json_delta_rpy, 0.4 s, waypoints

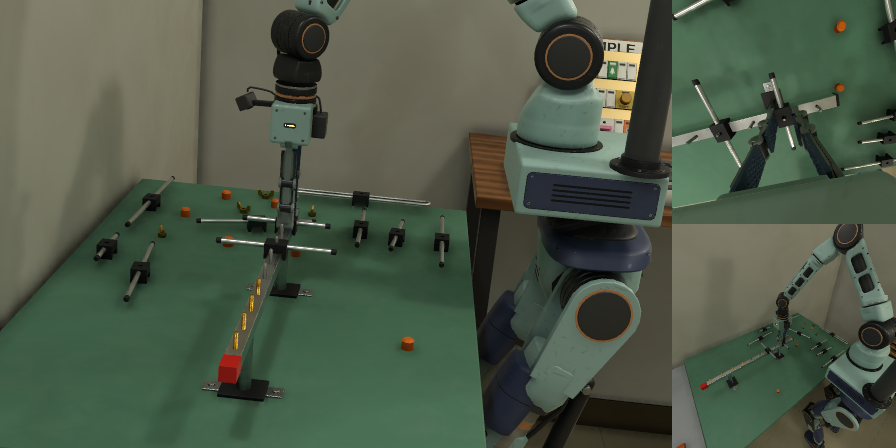R 448 134 123, 1 0 -100, 0 -100 0, 25. Base. Camera 274 1699 658, 6 -94 -33, -99 -9 8

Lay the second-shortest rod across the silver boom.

{"arm": {"position": {"x": 0.0, "y": 0.0, "z": -1.0}, "rotation": {"roll": 0.0, "pitch": -0.2, "yaw": 0.0}, "grip": 0.28}, "base": {"forward": -0.1, "left": 0.0, "turn_left": 0.0}}
